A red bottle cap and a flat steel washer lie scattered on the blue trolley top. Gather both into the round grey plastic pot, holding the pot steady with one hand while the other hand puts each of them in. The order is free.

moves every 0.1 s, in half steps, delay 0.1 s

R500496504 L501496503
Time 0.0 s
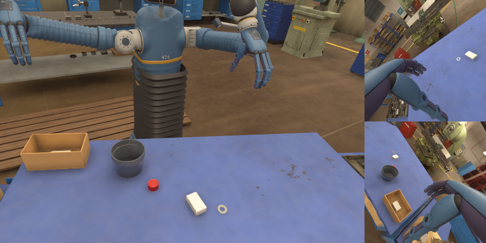C535 R380571433500600500546500411116t515473639i523611642m506611642r489611637e309577543 L560579436500600500454500589116t515527639i523389642m506389642r490388637e604584554

Rt500499500i500502499
R501496503t500493496i500509495m500505497r500502499 L500496504
Rt500485491i500517489m500514492r500510495 L501496505
Rt500481487i500517487m500515489r500512492
R501494505t500486487i500515488m500516487r500515489
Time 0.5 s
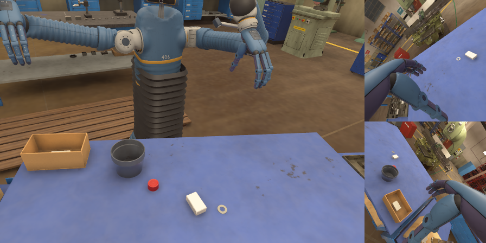C535 R380571433500600500546500411116t515461632i523624634m506621637r489618634e309577543 L560579436500600500454500589116t515527639i523389642m506389642r490388637e604583554

Rm500512490r500515488
Rt500496496r500510492
Rr500506495
Rm500500501r500500501
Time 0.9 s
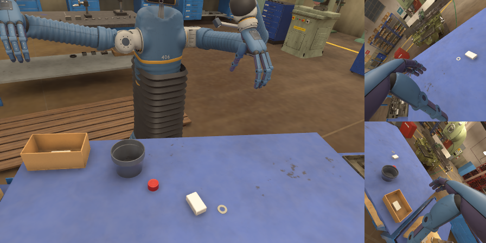C535 R380571433500600500546500411116t515451622i523635625m506635625r489634621e309577543 L560579436500600500454500589116t515527639i523389642m506389642r490388637e604583554

R509500501501500498500t500502503i500496504m500496504r500496504 L499502497498500499500t500497501i500504500m500504500r500504500
R519506495502500497500t500504505i500495505m500495505r500495504 L497510486496502500500t500494502i500507500m500507500r500507500
R532514486502500492500t500504504i500495504m500494504r500495504 L494522475492502498500t500491502i500510500m500510500r500510500
R542520481504502489500t500501501i500498501m500499501 L493530465489502496500t500490501i500510500m500510500r500510500
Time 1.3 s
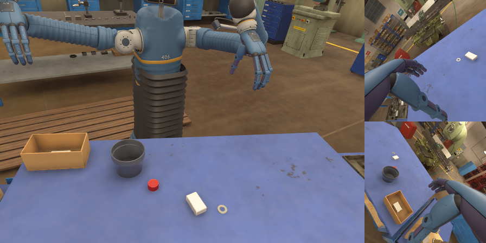C535 R382572432502600501546500411116t515454626i523631629m506631629r489631625e309575542 L559581434501600498454502589112t515522640i523395642m506395642r490394637e603584553

R551526477507502485500t500507505i500494502m500497501 L489540456487504495500t500492503i500510500m500511500r500510500
R559528472508502484500t500501500i500498501m500499501 L487544448483506494500t500491501i500510500m500511500r500510500
R565532469508502479500t500503502i500498501m500498501 L486548445481506493500t500489500i500511500m500511500r500511500
R567532470509502477500t500510506i500494503m500496502 L487550443479506492500t500495498i500511500m500510500r500511500
